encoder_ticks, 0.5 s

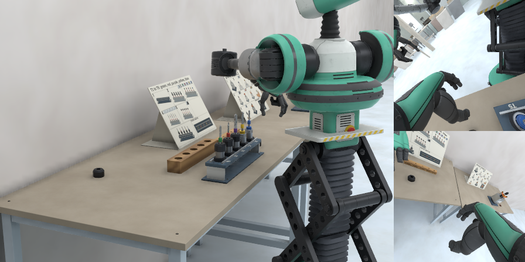R joints 129 118 -114 129 78 -70 9, 357 -421 1061, 0 1 -100, 100 9 0, 58, tips 15 10 124, 24 83 125, 6 83 125, -10 40 66, -22 40 59. L joints 88 9 -96 64 126 -76 -84, 447 -76 969, -1 0 -100, 66 75 0, 58, tips 15 -11 124, 24 -83 125, 6 -84 126, -10 -40 66, -21 -39 59. Torso joints 320. Base. Camera -1479 1286 1473, 86 -45 -24, -46 -89 0
3521,3391,749,3517,2932,1247,2145,58,15,10,124,24,83,125,6,83,125,-10,40,66,-22,40,59,3048,2154,956,2771,3480,1188,1093,58,15,-11,124,24,-83,125,6,-84,126,-10,-40,66,-21,-39,59,320,0,0,2048

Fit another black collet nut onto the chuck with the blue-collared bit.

3522,3391,750,3517,2933,1246,2145,58,15,10,124,24,83,125,6,83,125,-10,40,66,-21,40,59,3011,2160,922,2715,3461,1349,1216,58,15,-11,124,24,-83,125,6,-84,126,-10,-40,65,-21,-39,60,319,0,0,2048
